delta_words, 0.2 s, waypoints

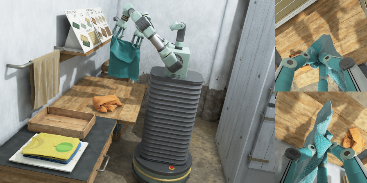R 27 386 2048, -20 98 3, -14 0 -99, 2, tips 0 -9 148, 8 5 148, -6 7 146. L -135 330 2070, -33 94 4, 14 0 99, 7, tips 0 3 146, 7 -12 146, -15 -4 143. Base. Camera 1593, 4 35 94, 99 -11 0

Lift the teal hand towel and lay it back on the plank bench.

R down 10 near 20 open 34t500529481i465479468m530480472 L down 10 near 20 tipleft 1 open 16t500475482i473524476m528510482 B500500500
